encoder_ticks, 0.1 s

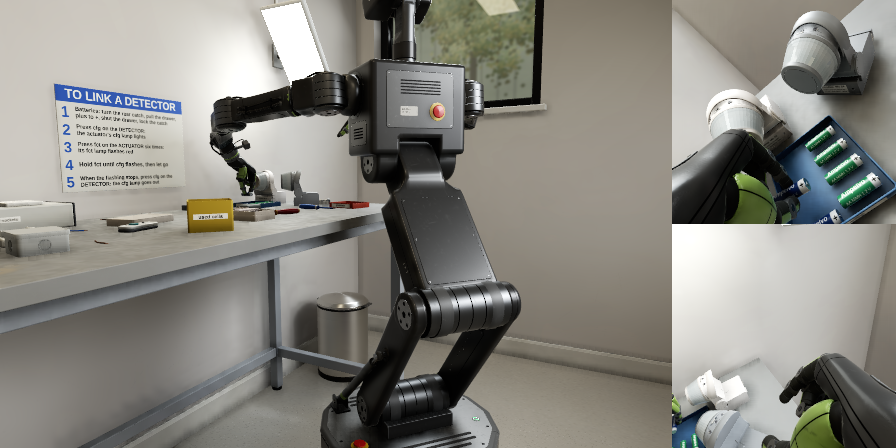R joints 86 38 -73 115 53 -64 108, 519 3 1118, 13 70 -71, 98 -18 0, 23, tips 15 20 124, 16 73 125, 6 43 74, -10 40 66, -21 39 60. L joints 80 50 -89 55 120 -59 -59, 601 352 905, 0 1 -100, -60 80 1, 0, tips 15 -36 124, 16 -59 125, 6 -44 65, -9 -41 57, -21 -40 52. Torso joints 426. Base. Camera -1169 640 988, 93 -34 -12, -34 -94 -1
3026,2475,1217,3353,2652,1316,3272,23,15,20,124,16,73,125,6,43,74,-10,40,66,-21,39,60,2963,2612,1033,2669,3413,1381,1372,0,15,-36,124,16,-59,125,6,-44,65,-9,-41,57,-21,-40,52,426,0,0,2048

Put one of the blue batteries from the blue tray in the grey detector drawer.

3026,2475,1217,3353,2653,1316,3272,23,15,20,124,16,73,125,6,43,74,-10,40,66,-21,39,60,2963,2612,1033,2670,3413,1382,1372,0,17,-52,119,19,-43,119,6,-44,63,-10,-42,56,-21,-40,52,426,0,0,2048
